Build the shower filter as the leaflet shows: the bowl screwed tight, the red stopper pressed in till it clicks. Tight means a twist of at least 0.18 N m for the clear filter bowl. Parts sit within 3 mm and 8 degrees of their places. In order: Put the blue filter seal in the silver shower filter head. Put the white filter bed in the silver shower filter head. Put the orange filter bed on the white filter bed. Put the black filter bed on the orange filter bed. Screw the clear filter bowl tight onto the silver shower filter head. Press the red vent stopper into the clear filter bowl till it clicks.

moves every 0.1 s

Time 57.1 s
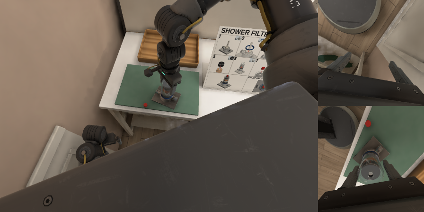C564 R510633337500600500446500584060e557529356 L430696282497600495403496478110e439641208

hold
R500500500500501500494
hold
hold
hold
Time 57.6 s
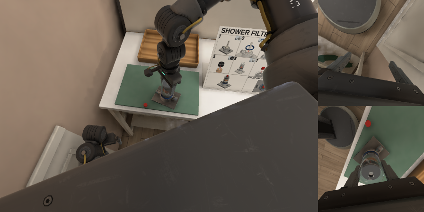C564 R510633337500600500447500584058e557529356 L430696282497600495403496478110e439641208

R500500500500515500500
R500501500500532500500
R500501500500546500500
R500501500500554500500e503502501
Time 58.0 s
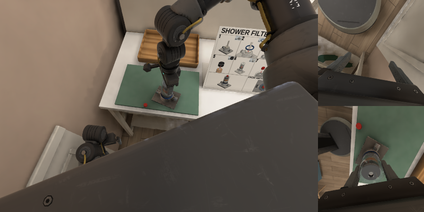C564 R510633337500600500481500598058e557530356 L430696282497600495403496478110e439641208

R500501500500557500500
R500501500500557500500
R500501500500557500500e502503501
R500501499500558500500
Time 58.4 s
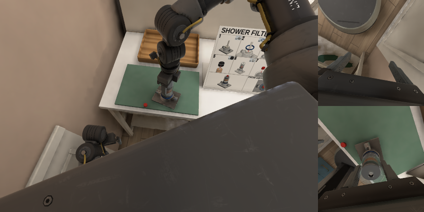C564 R510633337500600500558500582058e558531356 L430696282497600495403496478110e439641208

R500501499500558500500
R500501499500558500500e503504501
R500501499500558500500
R500501499500558500500
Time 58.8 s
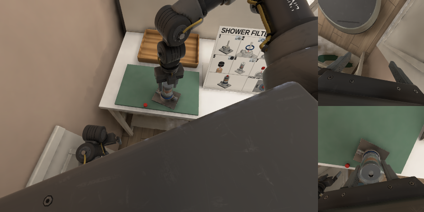C564 R510633337500600500599500514058e559533356 L430696282497600495403496478110e439641208

R500501499500558500500e500503500
R499501499500558500500
R499501499500558500500
R499501499500558500500
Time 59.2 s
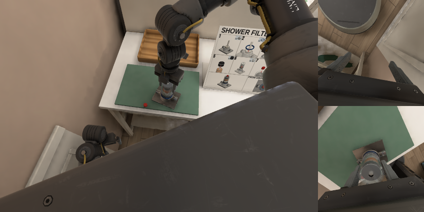C564 R510633337500600500578500438058e559534357 L430695282497600495403496478110e439641208

R499501499500557500500e499503500
R499501499500557500500
R499501499500558500500
R499501500500558500500
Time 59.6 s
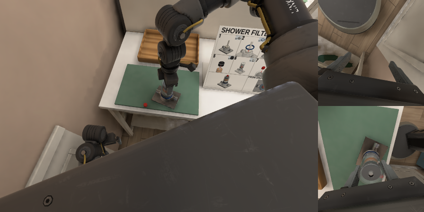C564 R510633337500600500509500400058e560535357 L430695282497600495403496478110e439641208

R499501500500558500500e498502500
R499501500500556500500
R499501500500547500500
R499501500500537500500
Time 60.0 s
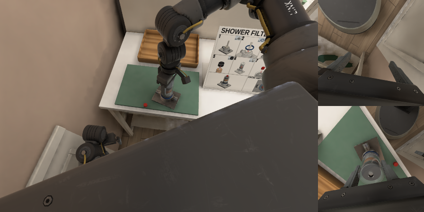C564 R510633337500600500438500421058e561537357 L430696282497600495403496478110e439641208

R499501500500521500500
R499501500500508500514
R499501500500501500512
hold
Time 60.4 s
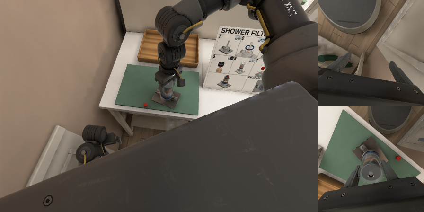C564 R510633337500600500424500435061e561538357 L430696282497600495403496478110e439641208

hold
R500500500500497500500
R500500500500485500500
R500500500500470500500e499495500
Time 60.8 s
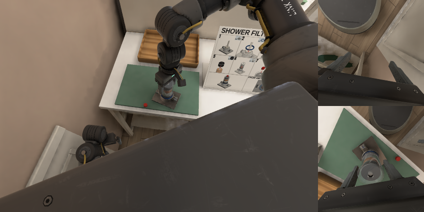C564 R510634337500600500430500429070e561538357 L430696282497600495403496478110e439641208

R500500500500456500500
R500499500500448500500
R500500500500444500500
R500500500500444500500e497496499
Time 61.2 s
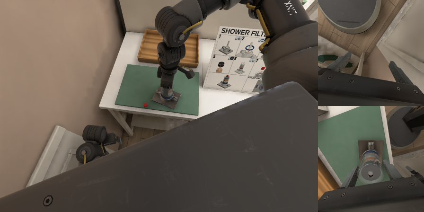C564 R510634337500600500490500401070e560537357 L430696282497600495403496478110e439641208

R500500500500444500500
R500499500500444500500
R500499500500444500500
R500500500500444500500e498495500
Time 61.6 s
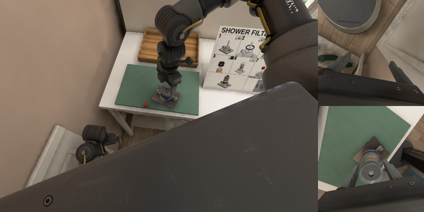C564 R510633337500600500563500422070e560535357 L430695282497600495403496478110e439641208

R500500500500444500500
R500500500501444500500
R500500499500444501500
R500500500500444501500e499495499
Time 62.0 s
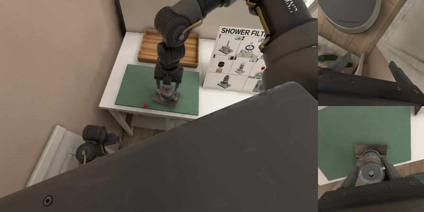C564 R510634337500600500599500490070e559534357 L430696282497600495403496478110e439641208

R500500500500444500500
R500500500501444500500
R500499500500444500500
R500499500500444500500e498496499
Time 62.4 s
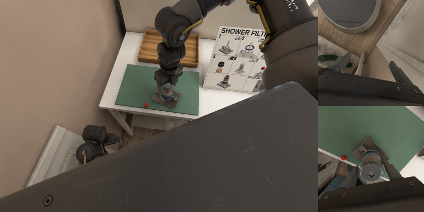C564 R510634337500600500578500563070e558532357 L430696282497600495403496478110e439641208

R500500500500444500500
R500500500500444500500
R500500500500444500500e500496500
R500500500500444500500
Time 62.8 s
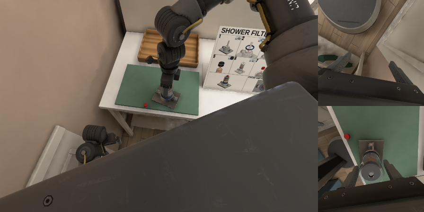C564 R510633337500600500511500599070e557531356 L430696282497600495403496478110e439641208

R500500500500444500500
R500500500500444500500e498495499
R500500500500444500500
R500499499500446500500
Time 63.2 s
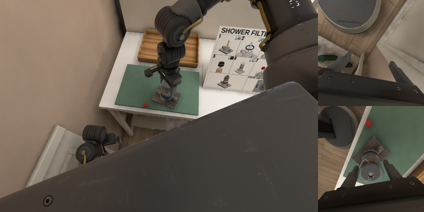C564 R510633337500600500437500578070e556529356 L430696282497600495403496478110e439641208

R500499499500454500500
R501500500500465500500
R501500500500480500500
R500500500
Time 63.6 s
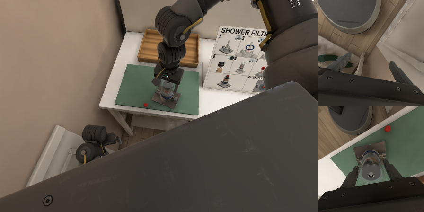C564 R510633337500600500407500537070e557529356 L430696282497600495403496478110e439641208

hold
R500500500500501500484
R500500500
hold
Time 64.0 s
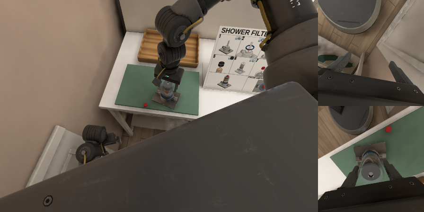C564 R510633337500600500407500537062e557529356 L430696282497600495403496478110e439641208

hold
hold
hold
R500500500500515500494e500498500
R500500500500532500500
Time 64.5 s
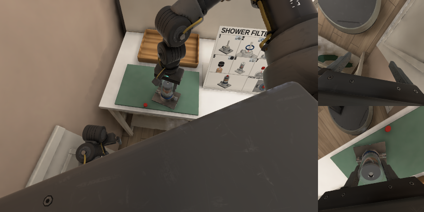C564 R510633337500600500410500543058e556529356 L430696282497600495403496478110e439641208

R500500500500547500500
R500501500500553500500
R500501500500557500500e502503501
R500501500500558500500
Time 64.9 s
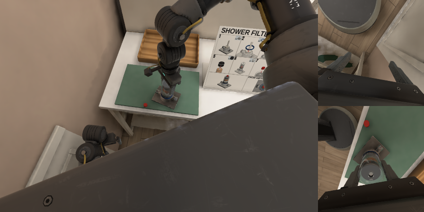C564 R510633337500600500459500591058e557530356 L430696282497600495403496478110e439641208

R500501500500558500500
R500501500500558500500e502503501
R500501500500558500500
R500501500500558500500
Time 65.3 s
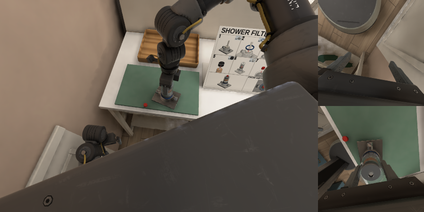C564 R510633337500600500539500592058e558531356 L430696282497600495403496478110e439641208

R500501500500557500500e502504501
R500501500500558500500
R500501500500558500500
R500502500500557500500e503504501
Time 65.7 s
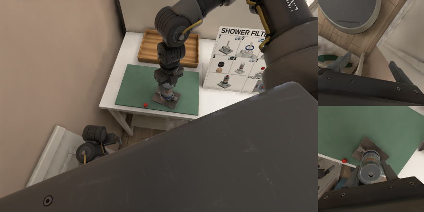C564 R510634337500600500594500535058e559533357 L430696282497600495403496478110e439641208

R500502500500557500500
R500502500500558500500
R500502500500558500500e500504500
R499502500500558500500
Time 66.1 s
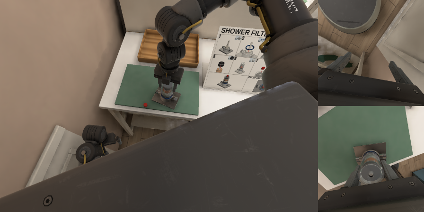C564 R510633338500600500590500457058e559534357 L430696282497600495403496478110e439641208

R499502500500558500500
R499502500500558500500
R499502500500557500500e499503500
R499502500500556500500
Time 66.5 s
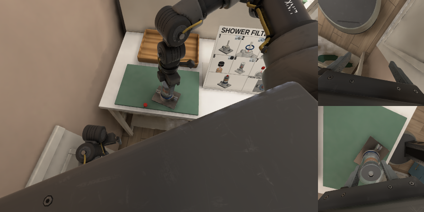C564 R510633337500600500531500405058e560536357 L430695282497600495403496478110e439641208

R499502500500548500500
R499502500500536500500
R501502500500521500500
R501502499500509500500
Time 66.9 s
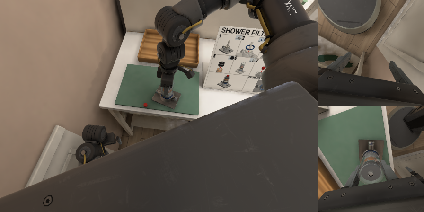C564 R510633337500600500480500402057e560537357 L430695282497600495403496478110e439641208

hold
hold
R501502499500502500515
R501502499500502500513
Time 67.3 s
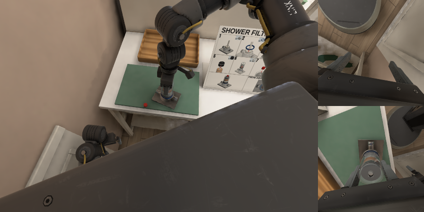C564 R510634337500600500479500402062e560537357 L430695282497600495403496478110e439641208

hold
hold
R500497500
R500485500
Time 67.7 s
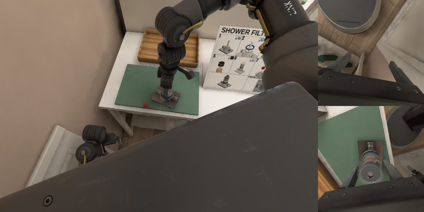C564 R510633337500600500478500403070e560537357 L430695282497600495403496478110e439641208

R500471500
R499457500e504464494
R495453498e501460492
R482465492500497499500
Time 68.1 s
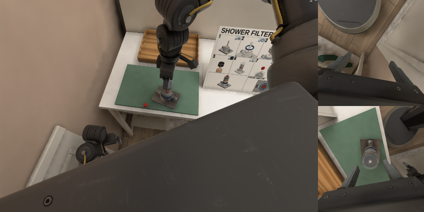C564 R508617337499600501478500402070e562525355 L430696282497600495403496478110e439641208

R469485486499495499474
R462509483499495500500
R461527483500495500500
R464537484500495500500
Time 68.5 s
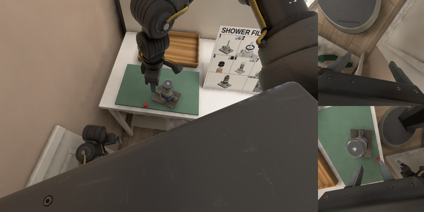C564 R494622330500600500485500401044e546526354 L430695282497600495403496478110e439641208

R468540485500495500500
R473544487500496501500e462534495
R479547490500497501500
R487542494
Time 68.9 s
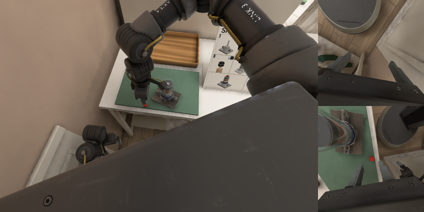C564 R484640325500600499490499400044e530539353 L430696282497600495403496478110e439641208

R495533497
R499519499
hold
hold
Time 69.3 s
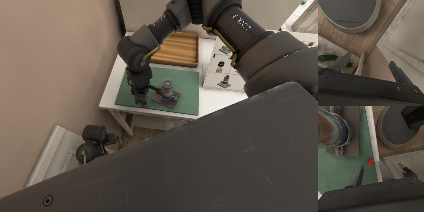C564 R483646325500600499490499400044e528547353 L430696282497600495403496478110e439641208

hold
R499508501
R499517501
R500519500
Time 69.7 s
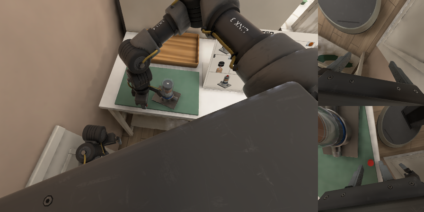C564 R483651325500600499490499400044e528550352 L430696282497600495403496478110e439641208

R500515500
R500510500501500500500
R500508499
hold
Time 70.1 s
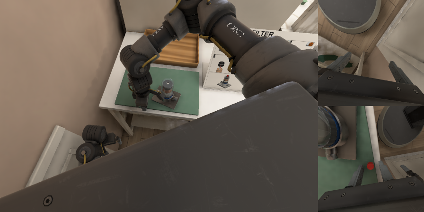C564 R483655325500600500490500400044e527554352 L430696282497600495403496478110e439641208

hold
R500500501
R500500501500500500465
hold
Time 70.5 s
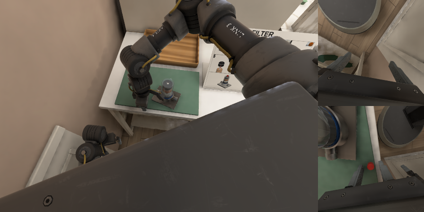C564 R483655325500600500490500400044e527554352 L430696282497600495403496478110e439641208

hold
hold
hold
hold
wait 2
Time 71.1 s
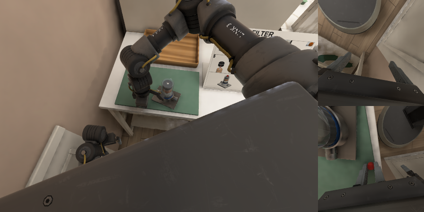C564 R483655325500600500490500400018e527554352 L430696282497600495403496478110e439641208

R501486500
R501470500e502474502
R503455501e506461503
R506449502e510458502
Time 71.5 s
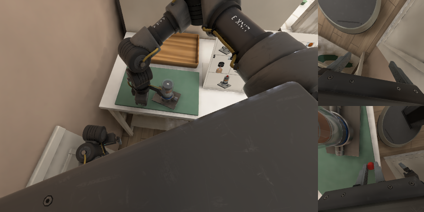C564 R483645325500600500490500400018e528546353 L430696282497600495403496478110e439641208

R512447505e519459503
R518449508e527459503
R526455512e535462503
R535463515e543468502
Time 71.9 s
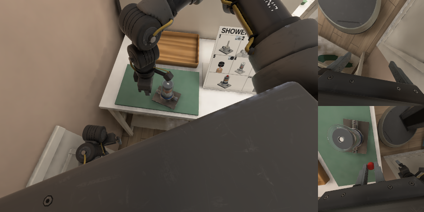C564 R490624328500600500490500400018e539529354 L430696282497600495403496478110e439641208

R541471518
R544479520
R538491517
R528502512
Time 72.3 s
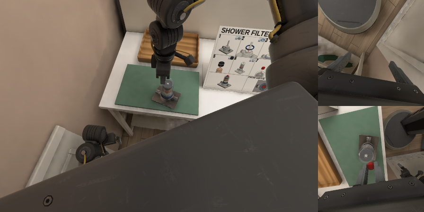C564 R506615336499600500490500400018e559522354 L430696282497600495403496478110e439641208

R514505506
hold
hold
hold
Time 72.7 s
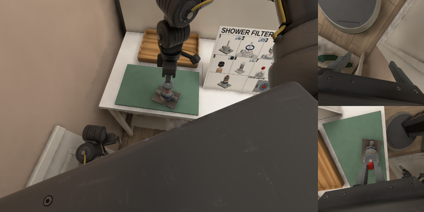C564 R510617337500600500490500400018e563523355 L430696282497600495403496478110e439641208

hold
R500507501
R500513501
R500514500
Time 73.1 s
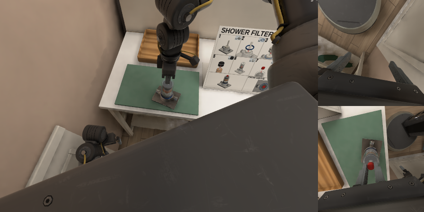C564 R510619337500600500490500400018e562525355 L430696282497600495403496478110e439641208

R500509500
R500506500
R500505500
R500504500
